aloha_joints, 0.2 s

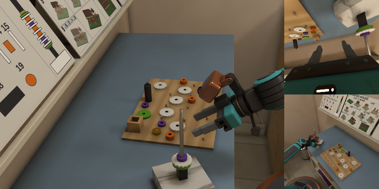R joints -36 -29 135 -56 35 71, 488 178 956, 85 3 -53, -3 100 0, 65. Camera 423 1002 1564, 22 -83 -52, -97 -22 -7
[-0.626, -0.502, 2.354, -0.984, 0.604, 1.239, 0.59]

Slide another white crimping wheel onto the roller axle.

[-0.417, -0.512, 2.349, -0.707, 0.508, 0.889, 0.59]
